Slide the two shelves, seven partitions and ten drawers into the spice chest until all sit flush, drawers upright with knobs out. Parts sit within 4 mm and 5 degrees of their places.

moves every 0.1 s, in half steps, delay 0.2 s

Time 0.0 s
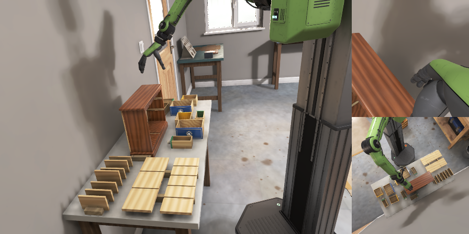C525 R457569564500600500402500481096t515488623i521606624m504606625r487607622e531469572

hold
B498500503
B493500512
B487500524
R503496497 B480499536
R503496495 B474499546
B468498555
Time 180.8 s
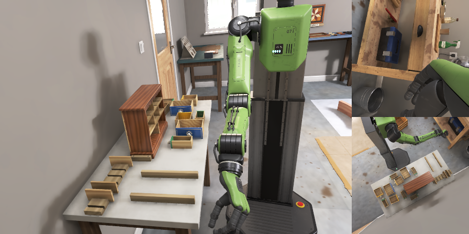C525 R508627357432564464552507415018t515530625i521563626m504563625r487564621e547592462

hold
hold
R500504500
R500518500e500518500
R500534500e500536500
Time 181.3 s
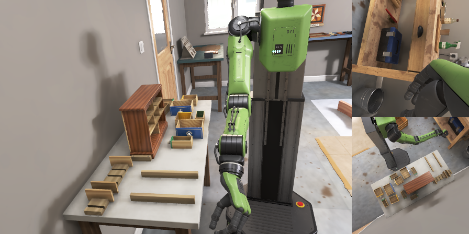C525 R509628356432564464552507415018t515530625i521563626m504563625r487564621e547592462

R500548500e500544500
R502550499e500542500
R500546500e500542500
R500542500e500542500
R500532500e500542500
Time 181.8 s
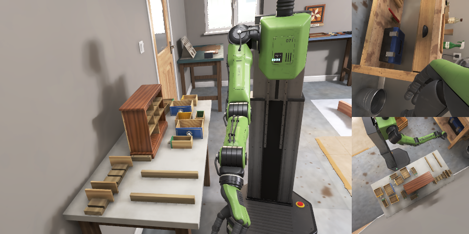C525 R508639356432564464552507415018t515530625i521563626m504563625r487564621e547600462

R500516500e500528500
hold
hold
hold
hold
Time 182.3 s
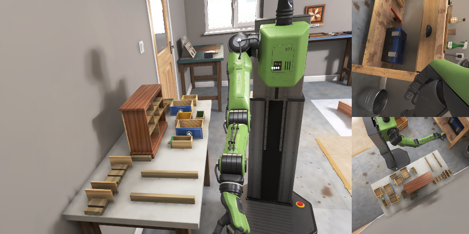C525 R508644356432564464552507415018t515530625i521563626m504563625r487564621e547608462

R483506508502504499500t500498500i500502500m500502500r500502500
R465510520502508499500t500497500i500504500m500503500r500504500
R448512531500512497500i500503500m500503500
R440512538500514497500
R434512540502516499500
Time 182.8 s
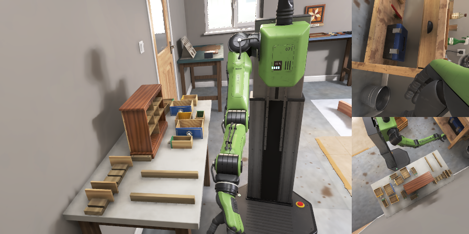C525 R503645359432565467549507413023t515528625i521566626m504566625r487566621e545609463

R434512543503516497500
R434510543500516497500
R435508544500516497500
R437506546500516497500
R438504544500516500500
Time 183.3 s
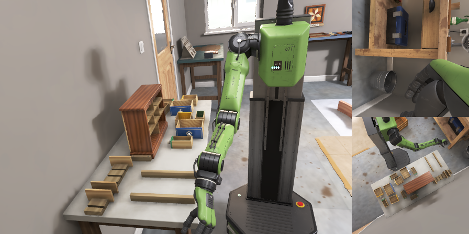C525 R486649370429567478535507407025t515527625i521566626m504567625r487568621e537611470

R438502544500516500500
R441500545500516500500
R442500546500516500500
R442498546500516500500
R444496545500514500500
